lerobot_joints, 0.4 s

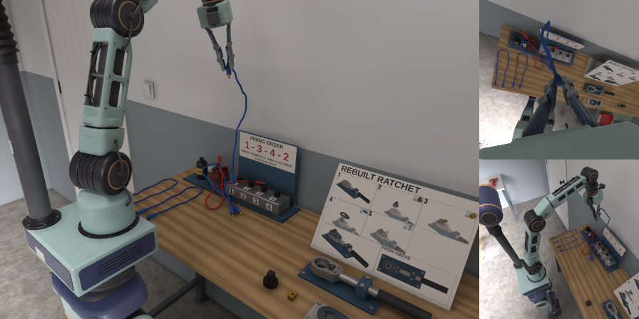R joints -18 13 -12 61 -5 94 -27, 527 40 577, 22 -11 -97, 52 -83 21, 14. Torso joints 451. Base. Camera -338 -742 737, 70 59 -40, 65 -76 1
{"j1.pos": -17.8, "j2.pos": 13.0, "j3.pos": -11.7, "j4.pos": 61.4, "j5.pos": -5.1, "j6.pos": 93.8, "j7.pos": -26.9, "grip.pos": 10, "t1.pos": 451.3, "forward.pos": 0.0, "left.pos": 0.0, "turn_left.pos": 0.0}

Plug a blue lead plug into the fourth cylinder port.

{"j1.pos": -17.8, "j2.pos": 12.9, "j3.pos": -11.7, "j4.pos": 61.5, "j5.pos": -5.1, "j6.pos": 93.7, "j7.pos": -26.9, "grip.pos": 0, "t1.pos": 451.3, "forward.pos": -0.2, "left.pos": -0.1, "turn_left.pos": 0.0}
